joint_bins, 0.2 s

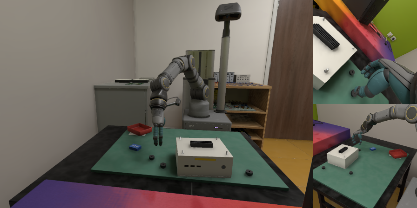R joints 30 40 12 74 13 33 -34, 621 -167 755, 0 0 -100, 100 4 0, 35, tips 13 15 105, 20 63 106, 5 63 105. Torso joints 337. Base. Camera 1182 -65 1010, -96 -19 -21, -20 98 0

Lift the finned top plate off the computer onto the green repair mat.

111 115 125 138 122 127 144 111 128 128 128 128 128 128 128 128 128 128 128 128 128
